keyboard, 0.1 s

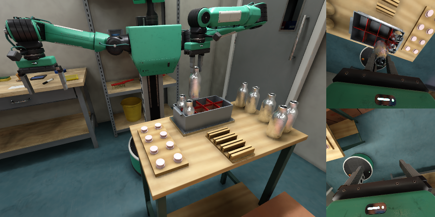R -469 209 584, 0 100 0, -96 0 -28, 110. L 146 191 719, 0 100 0, -86 0 -52, 32. Base. Camera 466, -2 48 88, 100 4 0

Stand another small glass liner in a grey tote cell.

L> f1 x32
